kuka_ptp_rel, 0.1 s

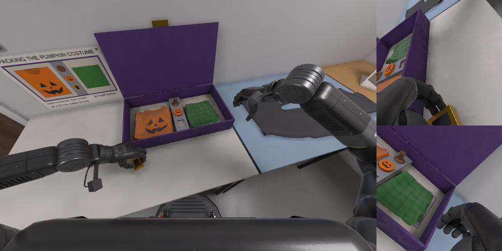R joints 54 59 -42 125 61 -82 34, 436 -223 991, 0 0 -100, 94 34 0, 68, tips 15 6 124, 21 88 125, 4 88 126, -13 89 122, -28 91 109. L joints 77 85 -107 141 58 -34 8, 268 218 854, 0 0 -100, -57 82 0, 34, tips 15 -22 124, 23 -71 125, 6 -71 125, -9 -41 57, -21 -41 52. Torso joints 294. Base. Head 0 52. Camera 84 0 1375, 59 0 -81, 0 -100 0

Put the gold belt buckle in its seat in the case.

R: PTP_REL {A1 -0.06, A2 0.01, A3 -0.02, A4 -0.01, A5 -0.04, A6 0.05, A7 -0.01}
L: PTP_REL {A1 2.72, A2 -0.75, A3 -0.07, A4 0.52, A5 2.56, A6 -1.37, A7 -0.37}
L: GRIP(19.3)
